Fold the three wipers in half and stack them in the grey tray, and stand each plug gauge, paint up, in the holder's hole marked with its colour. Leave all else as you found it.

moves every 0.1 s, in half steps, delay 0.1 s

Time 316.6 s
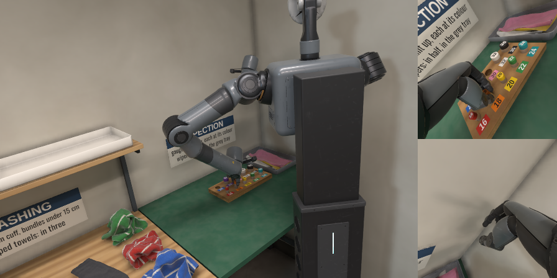C520 R547584658497592539519463591012t517527624i525566625m506543574r487540567e621585586 L514684573503600505522504403007t517467623i524447624m506440624r486457556e465585496

L500506500
L500506500
hold
L500504500
hold
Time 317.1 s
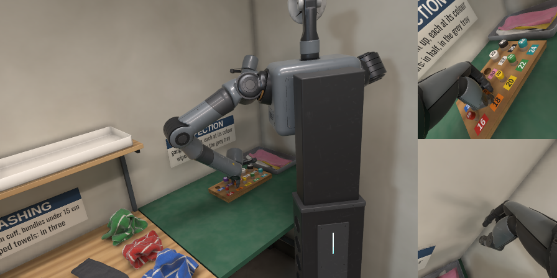C520 R547584658497592539519463591012t517527624i525566625m506543574r487540567e621585586 L514685573504600505522504403007t517467623i524447624m506441624r486457556e466586496

hold
L500502500
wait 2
Lt501487497i500503499m500509496
Lt500495499i500501500m500504499
Lt500501500i500499500m500499500
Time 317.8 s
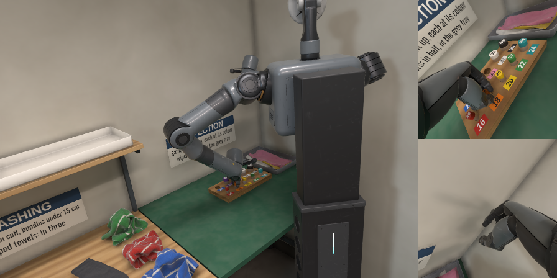C520 R547584658497592539519463591012t517527624i525566625m506543574r487540567e621585586 L514686573504600505522504403007t517468623i524447624m506441624r486457556e466586496

Li500499500m500499500
Lt500502500i500498500m500498500
Lt500502500i500497500m500498500
Lt500505500i501493500m500495500r500500501
Lt500507500i501487500m500492500r500501505
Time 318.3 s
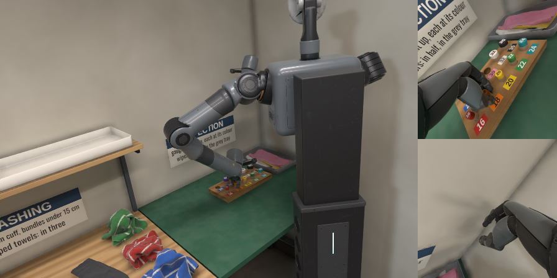C520 R547584658497592539519463591012t517527624i525566625m506543574r487540567e621585586 L513686573503600505522504403013t517471623i524444624m506438624r486457556e466587496

Lt500505500m500495500
Lt500502500m500497500r500501505
L502498499r500501505
L502490499
L502480499r500501504
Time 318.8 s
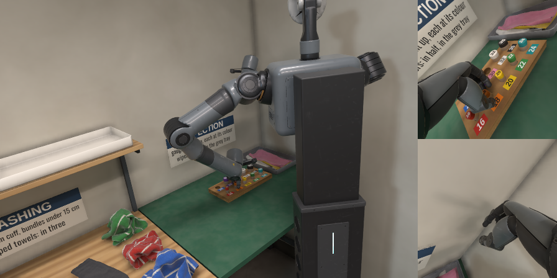C520 R547584658497592539519463591012t517527624i525566625m506543574r487540567e621585586 L514686573504600505522504403028t517476623i525432624m506431624r487459564e466587496

L507468502e489478508
L518458504e490480513
L542464513e501510512
L567478519t500503500i500496500m500497500e516548511
L584490525t500506500i501493500m500494500e528572514
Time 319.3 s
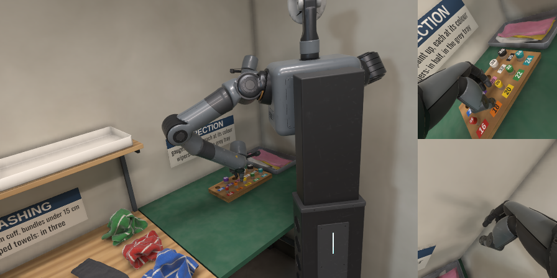C520 R546584658497592539518462591012t517527624i525566625m506543574r487540567e621585586 L520677575504600505522504403028t517476623i525432624m506431624r487460567e464584498

L588496524e537580519
L589498525500500497500e544580522
L588500524e548576524
L588498524500502497500e552572529
L586498525e555566533
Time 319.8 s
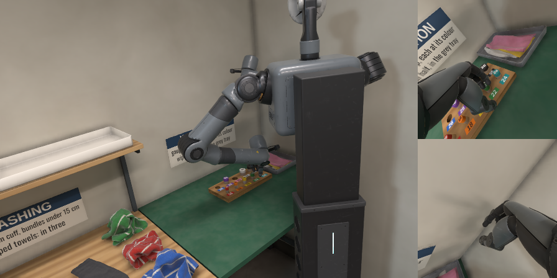C520 R547584658497592539519463591012t517527624i525566625m506543574r487540567e621585586 L544677582505600505522504403040t517481623i526425624m506425624r487460567e475605503

L586498525499500498500e559562535
L586498525498500497500e563556537
L588500524499500496500e566550538
L586500525
L586498525500500497500
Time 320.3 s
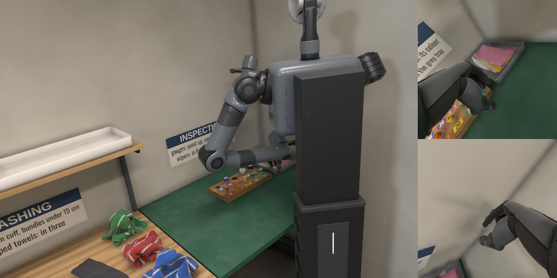C520 R547584658497592539519463591012t517527624i525566625m506543574r487540567e621585586 L567677588507600504522503402040t517481623i526425624m506425624r487460567e491621513

L586498525499500496500
L585498523e569526541
L587498522499502496500e568520544
L586500525e570516540
L588500527e576510538
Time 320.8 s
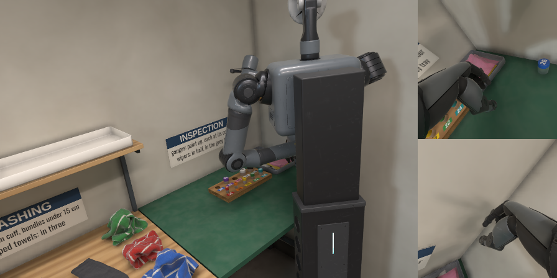C520 R547584658497592539519463591012t517527624i525566625m506543574r487540567e621585586 L591676595510599503522501402040t517481623i526425624m506425624r487460567e511629523

L588498524500500497500e576504538
L587498522e575500536
L585498523e577496535
L584500525499500498500e574490535
L573504520e560486540
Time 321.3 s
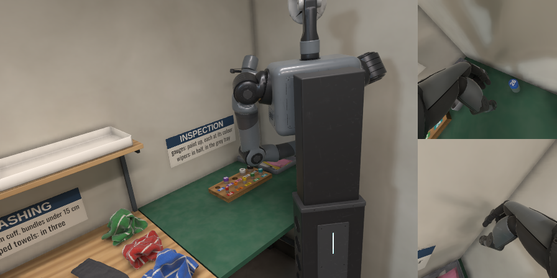C520 R547584658497592539519463591012t517527624i525566625m506543574r487540567e621585586 L615676602511599503522501402040t517481623i526425624m506425624r487460567e532630533

L559508515e543482543
L537512509e524484535
L522512506e512488526
L510510503e502494519
L503506500e496496515
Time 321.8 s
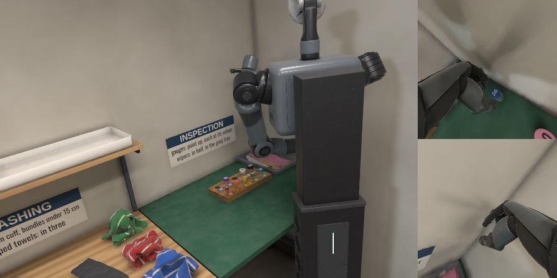C520 R547584658497592539519463591012t517527624i525566625m506543574r487540567e621585586 L626679605511599503522500402040t517481623i526425624m506425624r487460567e543626543

Le492496513
hold
L500500500
hold
L500500500e498498507
hold
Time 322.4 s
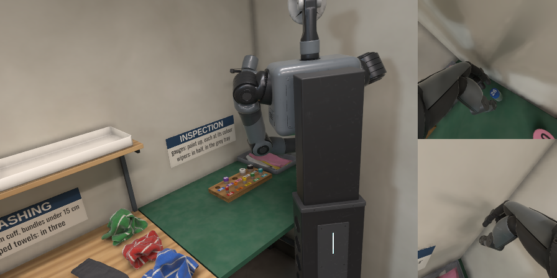C520 R547584658497592539519463591012t517527624i525566625m506543574r487540567e621585586 L627680605512599503522500402040t517481623i526425624m506425624r487460567e542625546

hold
L501502502t500499500m500501500
L504504502t500496500e500492513
L506510505t501492499i500502500m500503499r500500498e503490520
L507514510t500499500i500499500m500500501r500501500e506490521
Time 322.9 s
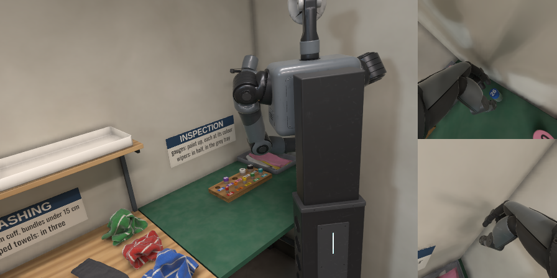C520 R547584658497592539519463591012t517527624i525566625m506543574r487540567e621585586 L627680605512599503522500402039t517480623i526425624m506426624r487460567e542625548

L508520507t500502501i500501501r500500501e508492517
L505522506t500504501m500499501r500500501e505492514
L502524503e504492512
L503520500e503492510
L502516499e500494510
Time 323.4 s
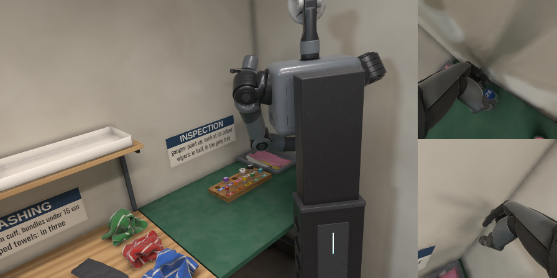C520 R547584658497592539519463591012t517527624i525566625m506543574r487540567e621585586 L628685607512599503522500402038t517480624i526426625m506426625r487460567e544622552

L500510500e498494511
hold
hold
hold
Lt500494500i499506500m500506500
hold
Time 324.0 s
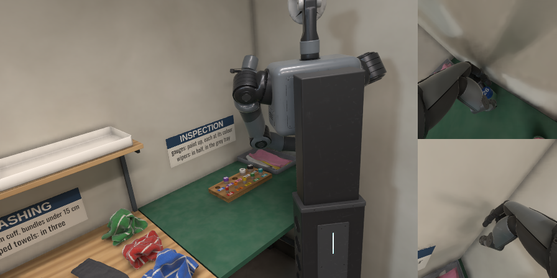C520 R547584658497592539519463591012t517527624i525566625m506543574r487540567e621585586 L629688607512599503522500402038t517480624i526426625m506426625r487460567e544621554

Li499506500m500506500
Lt500495500i499507500m500506500
Lt500496500i499507500m500506500
Lt500496500i499507500m500506500
Lt500499499i500503499m500502499
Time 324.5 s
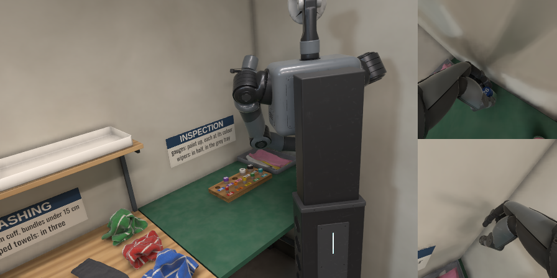C520 R547584658497592539519463591012t517527624i525566625m506543574r487540567e621585586 L629688607512599503522500402021t517473624i525436625m506435625r487460567e544621554

Lt500491498i500505498m500504498r500500499
Lt501483495i499508497m500508496r500500497
Lt502477493i499510497m500510496
Lr500500497
Li499511496m500511495r500500497
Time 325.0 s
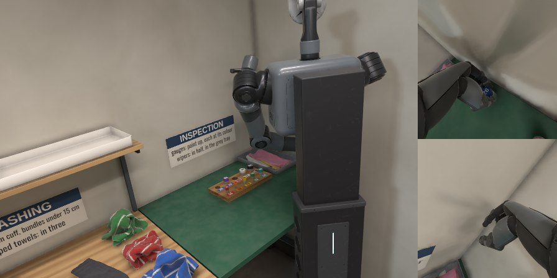C520 R547584658497592539519463591012t517527624i525566625m506543574r487540567e621585586 L629688607512599503522500402018t517471623i525438625m506436625r487460565e544621554

Lr500500497
Lr500500497
hold
L500494500i499510497m500510496r500500497
L500484500e493494510
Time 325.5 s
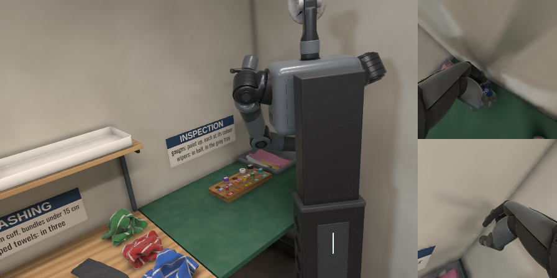C520 R547584658497592539519463591012t517527624i525566625m506543574r487540567e621585586 L629688607512599503522500402017t517471623i525438624m506436624r487460560e544621554

L497468500e486488525
L497450500r500499498e482488526
L488436497e473494518
L467428493e456498511
L443442488r500498499
